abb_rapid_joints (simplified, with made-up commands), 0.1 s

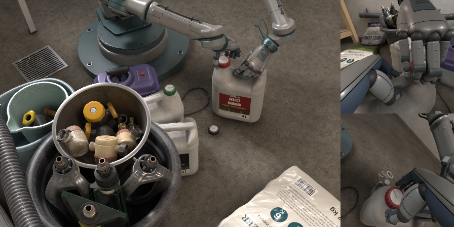R joints 104 -19 50 33 19 -89 -61, 528 199 290, 0 -1 -100, -51 86 -1, 63, tips 15 8 122, 21 87 123, 4 87 123, -13 87 119, -28 88 105. L joints 99 55 60 67 3 -77 -27, 573 243 251, -37 -45 -81, -70 71 -8, 11, tips 10 -30 121, 18 -61 122, 2 -51 122, -12 -49 119, -29 -52 106. Torso joints 124. Camera 1561 -382 1410, -60 21 -77, 39 92 -5
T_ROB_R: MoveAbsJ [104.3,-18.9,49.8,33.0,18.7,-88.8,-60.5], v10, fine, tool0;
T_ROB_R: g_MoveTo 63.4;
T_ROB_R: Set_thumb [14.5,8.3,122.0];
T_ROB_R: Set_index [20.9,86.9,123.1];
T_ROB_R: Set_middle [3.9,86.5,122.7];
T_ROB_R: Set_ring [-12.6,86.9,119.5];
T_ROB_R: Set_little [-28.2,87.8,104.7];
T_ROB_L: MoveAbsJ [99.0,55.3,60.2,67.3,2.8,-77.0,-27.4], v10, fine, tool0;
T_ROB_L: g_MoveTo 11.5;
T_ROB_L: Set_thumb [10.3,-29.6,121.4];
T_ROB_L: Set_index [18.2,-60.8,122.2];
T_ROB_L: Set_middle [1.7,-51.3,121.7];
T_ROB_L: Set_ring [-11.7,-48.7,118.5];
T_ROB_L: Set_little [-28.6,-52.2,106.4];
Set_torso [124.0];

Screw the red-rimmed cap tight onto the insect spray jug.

T_ROB_R: MoveAbsJ [105.0,-18.4,49.9,34.3,18.6,-87.9,-60.9], v60, fine, tool0;
T_ROB_R: Set_thumb [14.7,9.0,122.1];
T_ROB_R: Set_index [20.8,86.9,122.8];
T_ROB_R: Set_ring [-12.6,87.1,119.5];
T_ROB_R: Set_little [-28.0,87.2,104.9];
T_ROB_L: MoveAbsJ [100.5,55.5,60.1,67.6,2.2,-77.4,-26.2], v150, fine, tool0;
T_ROB_L: g_MoveTo 0.0;
T_ROB_L: Set_thumb [20.7,-70.9,97.8];
T_ROB_L: Set_index [19.2,-36.1,112.1];
T_ROB_L: Set_middle [4.7,-40.7,115.8];
T_ROB_L: Set_ring [-11.2,-45.1,117.0];
T_ROB_L: Set_little [-27.4,-50.9,106.1];
Set_torso [124.9];
